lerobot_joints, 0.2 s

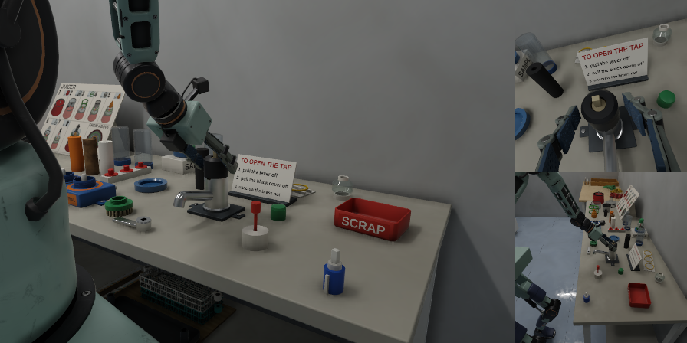R joints -33 36 13 116 -122 32 -40, 547 352 116, 73 18 -66, 25 -97 1, 74. Torso joints 323. Camera 12 -234 299, 73 63 -25, 66 -76 1
{"j1.pos": -33.2, "j2.pos": 35.9, "j3.pos": 12.7, "j4.pos": 116.0, "j5.pos": -121.9, "j6.pos": 32.2, "j7.pos": -39.6, "grip.pos": 53, "t1.pos": 322.6}

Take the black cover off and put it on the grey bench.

{"j1.pos": -33.2, "j2.pos": 35.9, "j3.pos": 12.7, "j4.pos": 116.0, "j5.pos": -121.9, "j6.pos": 32.2, "j7.pos": -39.6, "grip.pos": 30, "t1.pos": 322.6}
